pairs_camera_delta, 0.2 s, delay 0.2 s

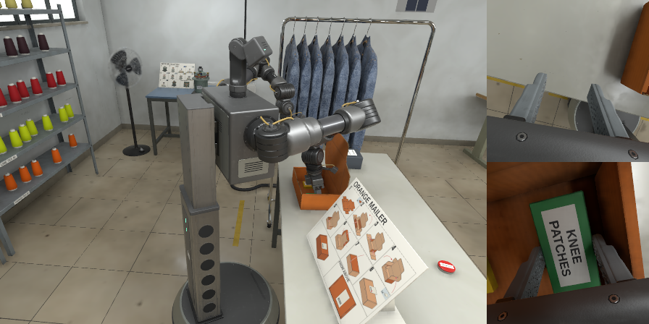R 339 154 1376, 22 87 44, -1 46 -89, 56. L 257 -97 1621, 24 87 44, -1 45 -89, 49. Base. Camera 795, 2 -89 -45

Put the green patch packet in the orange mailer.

R: position x=-1 y=+17 z=+8 rotation rx=+0.1 ry=+0.1 rz=-0.1 grip=+11 | L: position x=+0 y=+0 z=+0 | base forward=+0 left=+0 turn_left=+0.0
